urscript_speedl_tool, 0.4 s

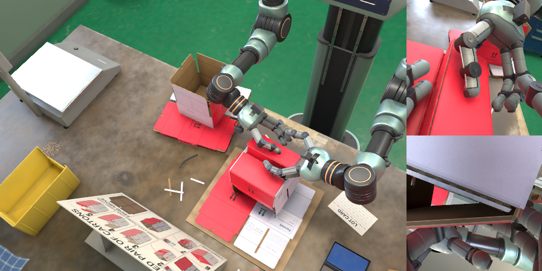R 111 941 520, 69 36 -63, 49 40 77, 38, tips 0 -28 145, 12 27 146, -12 27 146. L 104 915 489, -69 35 63, 57 -26 78, 90, tips 0 54 146, 12 -52 147, -12 -53 147. Base. Camera 1151, -10 85 51, 99 12 0

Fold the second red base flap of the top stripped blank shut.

speedl(in_tool([0.000, 0.000, 0.002, 0.00, 0.00, 0.17]), a=5) # right
rq_move(177) # right
set_thumb([0.000, 0.000, 0.000]) # right
set_index([0.000, 0.000, 0.000]) # right
set_middle([0.000, 0.000, 0.000]) # right
speedl(in_tool([0.007, -0.011, -0.002, 0.00, 0.00, 0.00]), a=5) # left
rq_move(74) # left
set_thumb([0.000, 0.000, 0.000]) # left
set_index([0.000, 0.000, 0.000]) # left
set_middle([0.000, 0.000, 0.000]) # left
set_base([0.000, 0.000, 0.000])
